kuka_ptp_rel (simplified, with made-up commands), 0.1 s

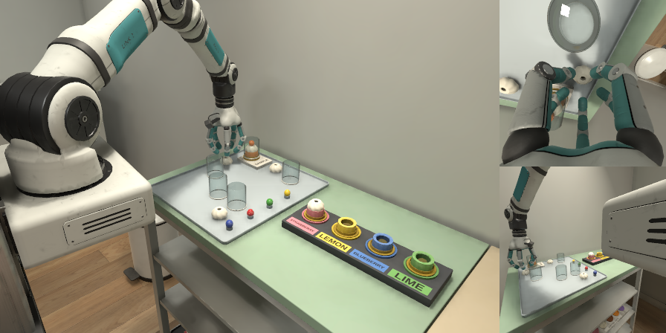R joints -33 57 73 0 49 -29, 609 355 63, 0 0 -100, 47 88 0, 49, tips 0 -32 147, 31 -10 147, 19 27 147, -19 26 146, -31 -10 147. Torso joints 725. Base. Camera -27 -618 581, 54 71 -45, 80 -60 0

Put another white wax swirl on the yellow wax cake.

PTP_REL {A1 -0.06, A2 1.01, A3 -0.38, A4 0.00, A5 -0.62, A6 0.05}
GRIP(49.7)
